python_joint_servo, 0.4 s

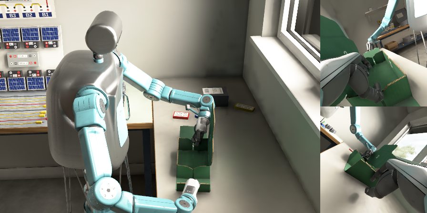R joints 20 52 -39 81 143 -51 -107, 431 -226 842, 22 58 -78, 27 74 62, 13, tips 15 25 125, 15 62 126, 6 43 74. L joints 45 21 -40 67 96 -82 -60, 442 74 865, -35 -31 -88, -10 95 -30, 31, tips 16 -15 107, 16 -79 108, 7 -43 74. Torso joints 337. Base. Camera 349 -1428 1898, -3 88 -48, 100 3 -2
right.servo_j([0.353, 0.914, -0.676, 1.417, 2.495, -0.893, -1.865])
right.gripper.move(0.013)
right.move_thumb(0.015, 0.025, 0.125)
right.move_index(0.015, 0.062, 0.126)
right.move_middle(0.006, 0.043, 0.074)
left.servo_j([0.781, 0.367, -0.698, 1.165, 1.677, -1.432, -1.049])
left.gripper.move(0.031)
left.move_thumb(0.016, -0.015, 0.107)
left.move_index(0.016, -0.079, 0.108)
left.move_middle(0.007, -0.043, 0.074)
torso.move(0.337)
base.move(0.000, 0.000, 0.000)

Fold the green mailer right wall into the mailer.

right.servo_j([0.350, 0.839, -0.673, 1.400, 2.484, -0.879, -1.883])
right.gripper.move(0.002)
right.move_thumb(0.015, 0.033, 0.125)
right.move_index(0.016, 0.054, 0.125)
right.move_middle(0.006, 0.043, 0.073)
left.servo_j([0.772, 0.353, -0.693, 1.114, 1.693, -1.440, -1.102])
left.move_thumb(0.012, -0.013, 0.106)
left.move_middle(0.007, -0.044, 0.073)
